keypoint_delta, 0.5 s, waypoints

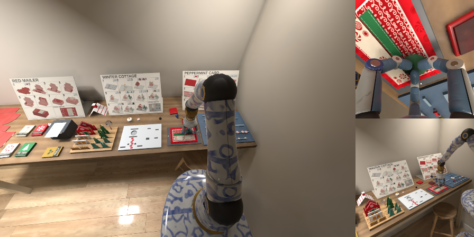R 77 710 495, -1 100 0, 82 0 57, 12, tips 0 -14 132, 12 7 132, -12 7 132. Base. Head -5 49. Camera 726, 0 76 65, 100 0 0

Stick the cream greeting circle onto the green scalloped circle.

R544473507474499481528499518t500484501i515508501m486509501 B500500500
